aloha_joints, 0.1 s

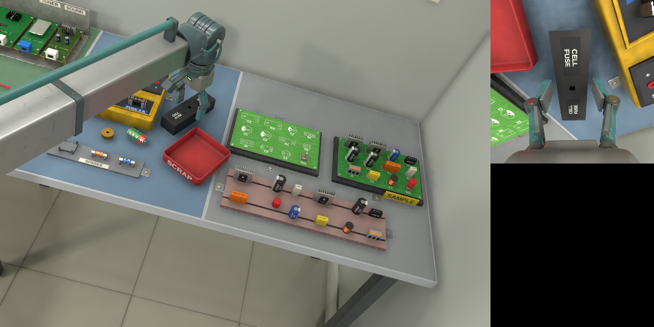R joints 25 84 263 263 0 -84 4, 937 -419 38, 0 0 -100, 49 87 0, 62. Torso joints 652. Camera 56 -510 895, 66 -7 -75, 16 -96 23
[0.442, 1.473, 0.263, 0.263, 0.001, -1.475, 0.071, 0.65, 0.652]

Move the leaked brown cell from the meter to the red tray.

[0.437, 1.509, 0.259, 0.259, 0.001, -1.511, 0.110, 0.65, 0.652]
